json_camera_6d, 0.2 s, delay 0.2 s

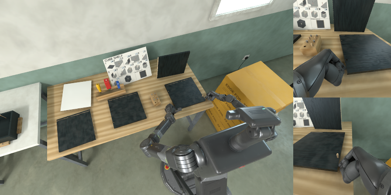R 555 9 1453, -62 46 64, -16 -87 47, 0, tips 21 44 81, 17 47 124, 6 44 74, -10 41 66, -22 39 60. L 253 98 1407, 56 11 82, 47 77 -42, 0, tips 21 -44 80, 18 -45 123, 6 -44 75, -10 -40 66, -22 -38 60. Base. Camera 2033, -2 -51 -86
{"right": {"position": [0.555, 0.009, 1.453], "rotation": [-0.770, -0.190, -0.609, -0.159, -0.867, 0.472], "gripper": 0.000, "thumb": [0.021, 0.044, 0.081], "index": [0.017, 0.047, 0.124], "middle": [0.006, 0.044, 0.074], "ring": [-0.010, 0.041, 0.066], "little": [-0.022, 0.039, 0.060]}, "left": {"position": [0.253, 0.098, 1.407], "rotation": [0.684, -0.625, -0.378, 0.473, 0.773, -0.422], "gripper": 0.000, "thumb": [0.021, -0.044, 0.080], "index": [0.018, -0.045, 0.123], "middle": [0.006, -0.044, 0.075], "ring": [-0.010, -0.040, 0.066], "little": [-0.022, -0.038, 0.060]}, "base": [0.000, 0.000, 0.000]}

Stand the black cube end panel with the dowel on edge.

{"right": {"position": [0.548, 0.012, 1.451], "rotation": [-0.767, -0.191, -0.613, -0.163, -0.865, 0.474], "gripper": 0.000, "thumb": [0.021, 0.044, 0.081], "index": [0.017, 0.050, 0.125], "middle": [0.006, 0.044, 0.074], "ring": [-0.010, 0.040, 0.067], "little": [-0.022, 0.039, 0.059]}, "left": {"position": [0.261, 0.097, 1.407], "rotation": [0.682, -0.623, -0.383, 0.469, 0.774, -0.425], "gripper": 0.000, "thumb": [0.021, -0.045, 0.080], "index": [0.017, -0.050, 0.125], "middle": [0.006, -0.043, 0.075], "ring": [-0.010, -0.040, 0.066], "little": [-0.022, -0.038, 0.060]}, "base": [0.000, 0.000, 0.000]}
